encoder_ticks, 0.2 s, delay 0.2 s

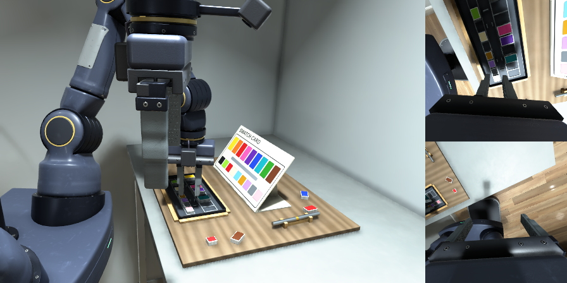R joints -37 -2 -14 97 -19 93 23, 340 -200 288, 0 0 -100, 0 -100 0, 110. L joints -5 18 16 123 -31 52 130, 346 143 68, 0 0 -100, 100 -3 0, 27. Torso joints 430. Base. Camera 385 -518 406, 2 95 -31, 100 -1 4
1632,2030,1890,3148,1833,3104,2311,110,1996,2250,2225,3445,1697,2635,3526,27,430,0,0,2048

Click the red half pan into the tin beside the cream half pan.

1632,2029,1890,3148,1833,3104,2311,110,1983,2374,2336,3344,1639,2690,3219,27,430,0,0,2048
